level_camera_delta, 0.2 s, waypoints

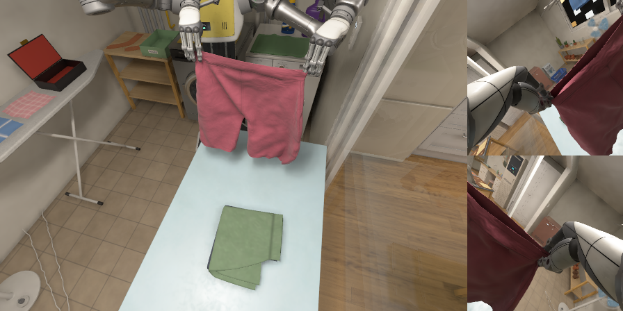R -139 402 733, -1 95 -32, -2 -32 -95, 0, tips 17 42 134, 26 55 136, 4 53 136, -12 51 131. L 221 401 630, -20 95 -25, 58 32 75, 0, tips 18 -49 134, 27 -58 137, 5 -48 132, -11 -51 131. Base. Camera 986, -3 80 61, 100 4 0

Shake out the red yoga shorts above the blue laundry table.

R497525512501500499500t505537482i494478490m501487493r500501500 L498525512501500499500t504468482i491526488m500503498r500499500 B500501502
